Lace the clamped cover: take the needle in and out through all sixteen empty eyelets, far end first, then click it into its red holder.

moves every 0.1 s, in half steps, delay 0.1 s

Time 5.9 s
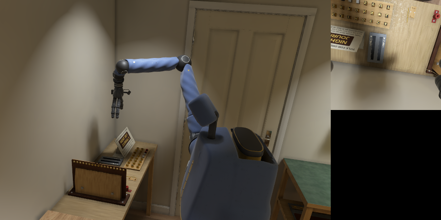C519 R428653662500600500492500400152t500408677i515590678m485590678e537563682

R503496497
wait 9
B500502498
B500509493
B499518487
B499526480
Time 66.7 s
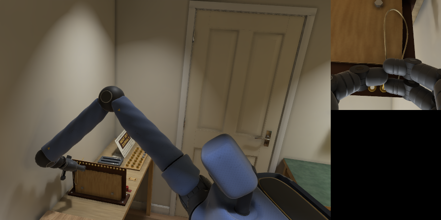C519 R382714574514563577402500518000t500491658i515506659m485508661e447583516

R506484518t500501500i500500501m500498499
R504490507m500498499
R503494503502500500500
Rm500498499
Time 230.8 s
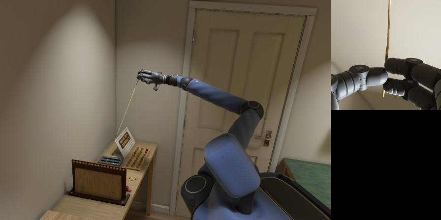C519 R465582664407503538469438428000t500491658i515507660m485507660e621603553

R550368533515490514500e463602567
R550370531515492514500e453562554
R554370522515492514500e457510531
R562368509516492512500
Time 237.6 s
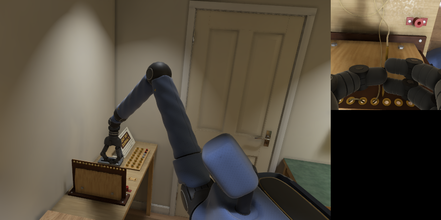C519 R430714587496598480598500481000t500490659i515508660m485507660e496556533

R505500495
hold
Rt500502499m500495496
hold
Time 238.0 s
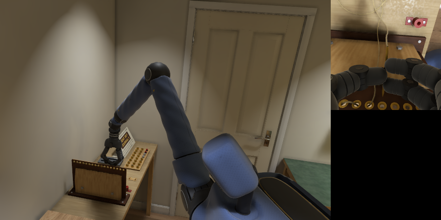C519 R431715587496598480598500482000t500490659i515508660m485507660e496556533

hold
Rt500504499i500495497m500494496
hold
Rt500505498i500494496m500494495
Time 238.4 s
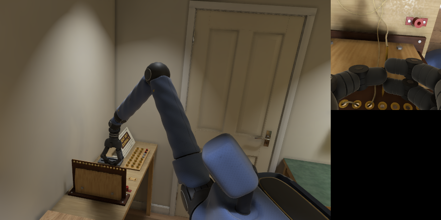C519 R431715587496598480598500482000t500490659i515508660m485507660e496556533

hold
hold
hold
R500492490t500506497i500492495m500492494
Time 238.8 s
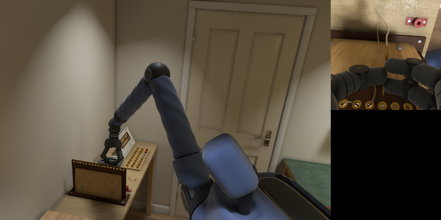C519 R431715587496598480598500482000t500490659i515508660m485507660e496556533

R500488484t500507497m500491494
R499488477496500501500
R498492477489500501500
R499498481478500505500t500505498i500493496m500493495
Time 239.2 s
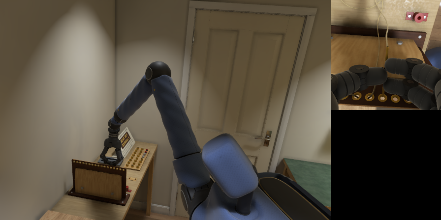C519 R430714583496597476598500482000t500490659i515508660m485507660e498555533

R499502487469500507500t500502499i500495497m500494496
R502506492466500506500i500496497m500496496
R502506492461500507500
R500506490459500508500
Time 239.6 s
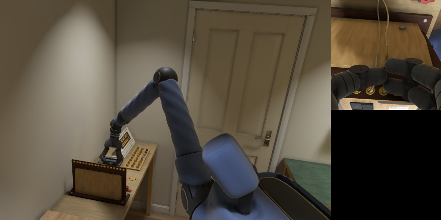C519 R430715580492588453598500482000t500490659i515508660m485507660e509566550

R500506490459500508500m500495497
R502506492463500507500
R500504492468500506500
R502504492476500504500
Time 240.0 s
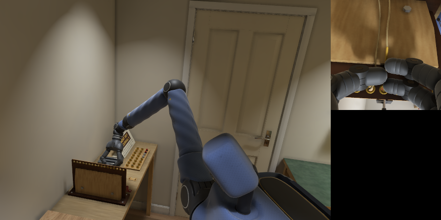C519 R429716578487572432598500482000t500490659i515508660m485507660e522585566

R501502494483500504500
R501500494
Rt500502500
hold
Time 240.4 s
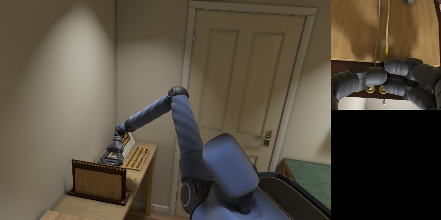C519 R429717578486566426598500482000t500490658i515508659m485507660e525591570

R501500494498500500500
Rt500503499i500496497m500494496
hold
Ri500496498m500495497
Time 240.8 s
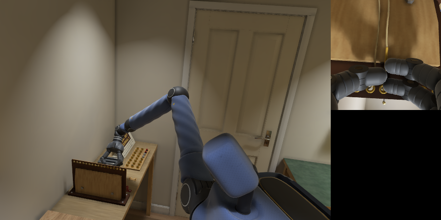C519 R429717578487566426598500482000t500490658i515508659m485507660e525592571

Rt500501500i500499500m500498499
Rt500499500i500501500m500501500
Rt500498500i500502500m500502500
Rt500496500i500504500m500504500
Rt500495500i500505500m500505500
Rt500492501i500508501m500508500
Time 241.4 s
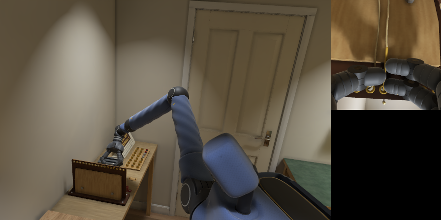C519 R429717577487566426598500482000t500488658i515509659m485509660e525592571

R502496499t500495501m500508501
Ri500504501m500507501
Rm500505500
hold
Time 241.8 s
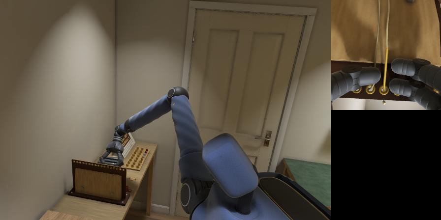C519 R429717577487566426598500482013t500481659i515517660m485517660e525592571

Rm500502500
R502498499
R505504505504500501500m500500501
R505510514506500500500m500499500
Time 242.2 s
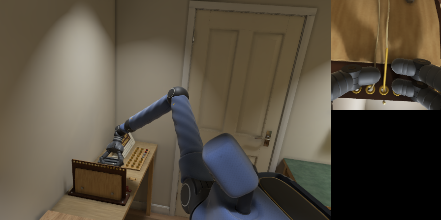C519 R429718578487566426598500482014t500481659i515517660m485520660e525592570

R506516524509500498500m500498500
R507522529509500498500m500498500
R506522526509500498500
R505516520508500500500
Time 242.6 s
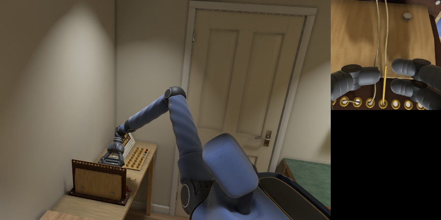C519 R430723584488571430598500482014t500481659i515517660m485518660e520592570

hold
R504498501
hold
hold
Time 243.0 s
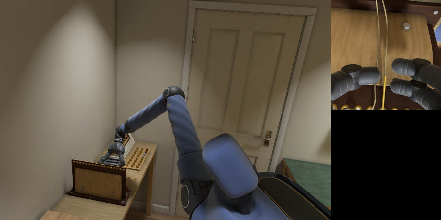C519 R430724585487572432598500482013t500481659i515517660m485517660e519592569

R503496497t500504500i500496500m500496500
R503496495t500505500i500495500m500495500
Rt500505500i500495500m500495500
Rt500504500i500495500m500495500
Rt500504500i500495500m500495500
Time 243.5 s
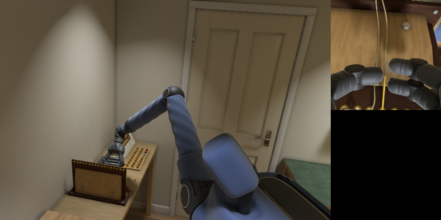C519 R430724585487572432598500482004t500486659i515512660m485513660e519591569

Rt500504500i500495500m500495500
Rt500504500m500496500
Rt500501498i500499499m500498499
Rt500503498i500498499m500497498
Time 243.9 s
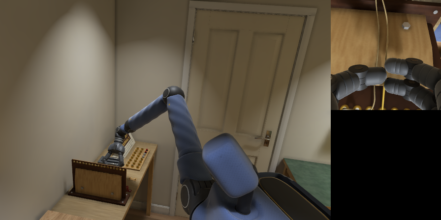C519 R430724585487572432598500482000t500490659i515507660m485509661e519591569

Ri500498499m500496498
hold
hold
R503488505498500500500t500503498
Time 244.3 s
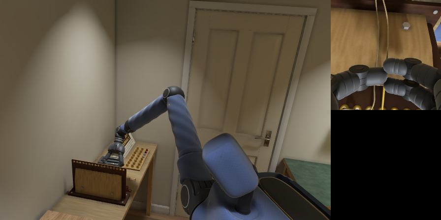C519 R430724585487572432598500482000t500490659i515505659m485508660e519591569

R502478507494500500500
R502470499491500502500
R501466486489500503500i500498500
R499464479487500503500i500499500
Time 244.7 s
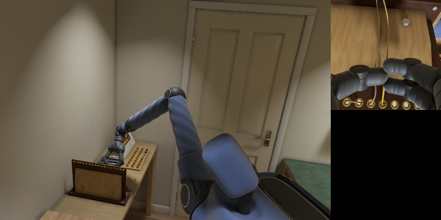C519 R430720585487569428598500482000t500491658i515505659m485508661e524593571

R496466474485500502500
R495472470485500502500
R498478468487500501500
R499486477
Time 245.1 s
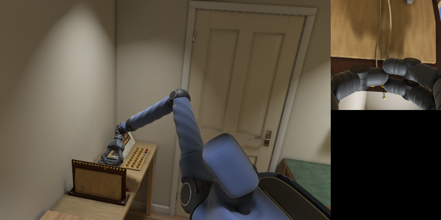C519 R429713579486561422598500482000t500491658i515505659m485508661e530597574

R501490486496500501500
Rt500501500m500497498
hold
Rm500498499
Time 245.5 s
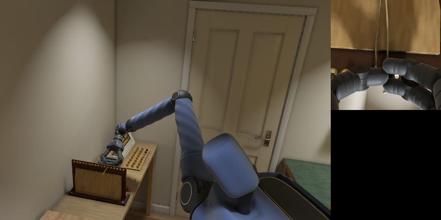C519 R429712577486559420598500482000t500491658i515505659m485507660e531598574

hold
hold
hold
hold
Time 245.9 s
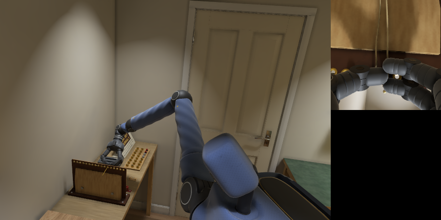C519 R429712577486559420598500482000t500491658i515505659m485507660e531598574

hold
Rt500498500i500503500m500501499
Rt500494501i500508501m500506500
Rt500491501i500511501m500509500
